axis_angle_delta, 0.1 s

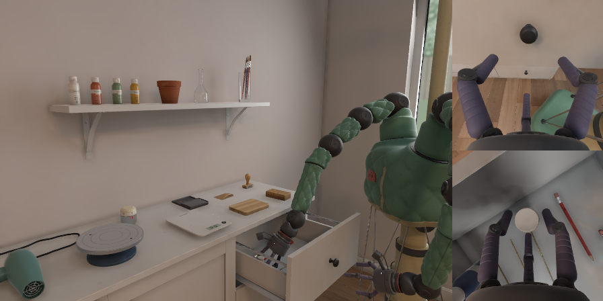R 649 87 42, 55 15 -82, 63 -72 29, 58. L 318 164 58, 68 -68 -29, -51 -72 48, 102. Camera 787 1218 726, 1 -99 -17, -100 -1 0

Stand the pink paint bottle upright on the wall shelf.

right position: 0.1 0.0 0.0; rotation: -0.79 0.61 -0.01 0.1; gripper: 1.8
left position: 0.0 0.0 0.0; rotation: -0.65 -0.65 -0.39 0.1
